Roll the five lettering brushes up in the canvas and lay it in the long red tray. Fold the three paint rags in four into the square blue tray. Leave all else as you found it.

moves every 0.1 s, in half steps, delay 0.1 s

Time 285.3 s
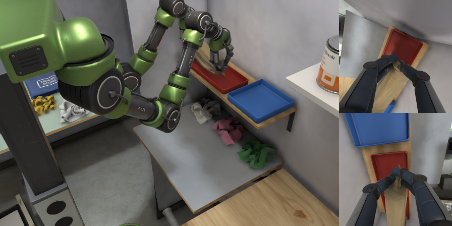C539 R541669529517598504414517452000t500498645i512500645m488509647e480674466 L510666579510598515565482574000t500505646i512496648m488493648e441678533

R540504522 L537502521
R529502515 L529502515
R518500509 L518500509
hold
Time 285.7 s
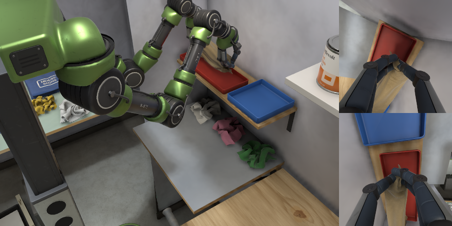C539 R548669533517598504414517452000t500498645i512500645m488509647e482671468 L517667582510598515565482574000t500505646i512496648m488493648e443676535

hold
hold
L497498497499500498500
hold
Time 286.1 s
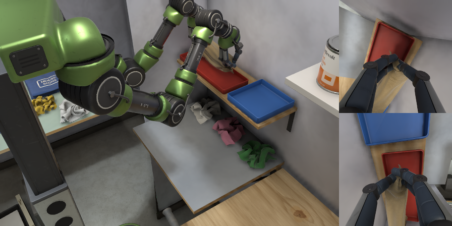C539 R548669534518598504414517452000t500498645i512500645m488509647e483671468 L518667583511598515565481573000t500505646i512496648m488493648e443675535

hold
R500516500 L500514500
R503532501 L503530503
R505548502 L506544504
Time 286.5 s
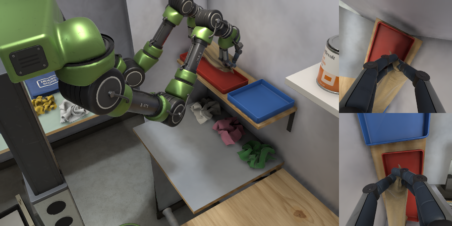C539 R548671534518598504414518452000t500499645i512500645m488509647e482672467 L518668583511598515565481574000t500505646i512496648m488493648e443676535

R505552502 L508548504
R507552502 L508550504
R507550502 L507548502
R504536501 L504534501
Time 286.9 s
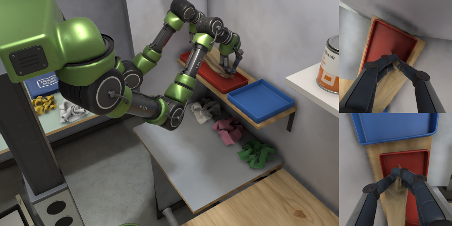C539 R550679535517598504414517452000t500499645i512500645m488509647e481674465 L519676584511598515565482574000t500505646i512496648m488493648e440679533

hold
hold
hold
hold
